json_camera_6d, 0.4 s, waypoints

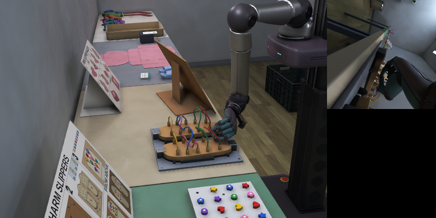R 181 107 1285, -85 49 -18, 37 32 -87, 0, tips 15 35 106, 19 55 109, 6 45 63, -10 42 56, -22 42 51. Base. Camera 689, -4 -91 -42
{"arm": {"position": [0.181, 0.107, 1.285], "rotation": [0.371, 0.808, 0.458, 0.370, 0.324, -0.871], "gripper": 0.000, "thumb": [0.015, 0.035, 0.106], "index": [0.019, 0.055, 0.109], "middle": [0.006, 0.045, 0.063], "ring": [-0.010, 0.042, 0.056], "little": [-0.022, 0.042, 0.051]}, "base": [0.000, 0.000, 0.000]}

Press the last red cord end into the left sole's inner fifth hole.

{"arm": {"position": [0.183, 0.110, 1.288], "rotation": [0.375, 0.805, 0.460, 0.370, 0.325, -0.870], "gripper": 0.000, "thumb": [0.019, 0.052, 0.097], "index": [0.022, 0.039, 0.097], "middle": [0.006, 0.045, 0.063], "ring": [-0.011, 0.043, 0.056], "little": [-0.021, 0.041, 0.051]}, "base": [0.000, 0.000, 0.000]}
